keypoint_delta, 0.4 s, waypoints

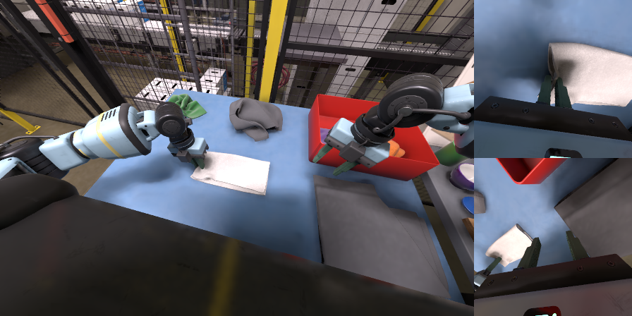R 248 362 237, -17 98 4, 80 16 -58, 51. L -136 481 312, 18 98 -4, 96 -18 -20, 9. Base. Head 14 54. Camera 500, 0 81 58, 100 0 0

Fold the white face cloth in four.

R500500500 L505502499493500501505498499 B500500500
